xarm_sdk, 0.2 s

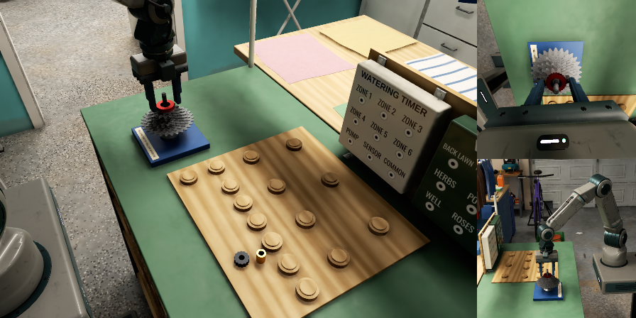R 461 244 979, 0 -1 -100, 100 5 0, 50. Base. Camera 230 -464 1461, 39 63 -67, 86 -51 1
arm.set_servo_cartesian([460.8, 243.7, 978.7, 179.9, 0.4, 92.9])
arm.set_gripper_position(389)
base.move(0.0, 0.0, 0.0)

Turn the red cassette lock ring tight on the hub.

arm.set_servo_cartesian([460.2, 243.2, 978.6, 180.5, 0.0, 124.4])
